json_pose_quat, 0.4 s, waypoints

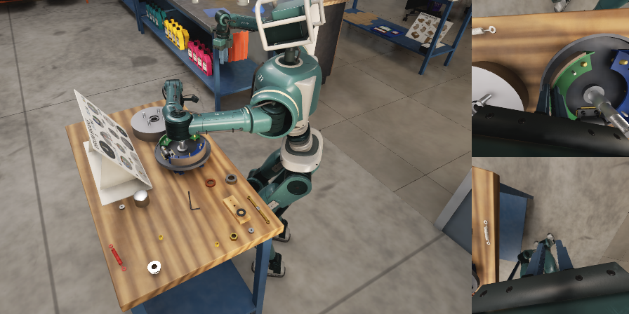R 385 -358 204, -1 1 -100, -33 -95 -1, 22. L 457 105 85, 0 0 -100, -47 88 0, 6. Base. Camera -56 1154 947, 18 -72 -67, -97 -24 1
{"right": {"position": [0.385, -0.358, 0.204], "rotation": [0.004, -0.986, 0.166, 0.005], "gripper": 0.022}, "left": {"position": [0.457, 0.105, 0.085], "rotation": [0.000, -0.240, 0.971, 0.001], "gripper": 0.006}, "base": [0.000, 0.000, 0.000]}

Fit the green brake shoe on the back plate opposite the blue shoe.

{"left": {"position": [0.457, 0.105, 0.083], "rotation": [-0.001, -0.240, 0.971, 0.001], "gripper": 0.021}}
